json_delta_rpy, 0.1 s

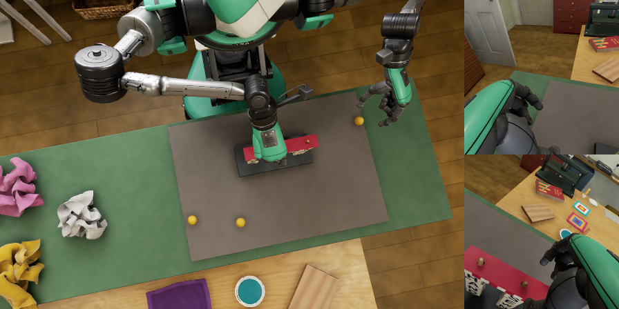R 498 26 1018, 1 17 -98, 100 1 1, 35, tips 15 13 124, 15 81 126, 6 44 73, -10 40 62, -22 39 58. L 453 282 1048, 30 -42 -86, -81 -58 0, 38, tips 15 -10 124, 15 -83 125, 7 -44 74, -10 -40 66, -22 -39 59. Base. Camera 602 -119 1865, -13 3 -99, 19 98 0

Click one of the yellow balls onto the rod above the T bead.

{"right": {"position": {"x": 8.6, "y": -19.4, "z": 4.7}, "rotation": {"roll": 0.5, "pitch": -0.1, "yaw": -1.5}, "ring": {"ring_x": 0.0, "ring_y": 0.0, "ring_z": 1.3}, "little": {"little_x": 0.7, "little_y": -0.2, "little_z": 1.2}}}
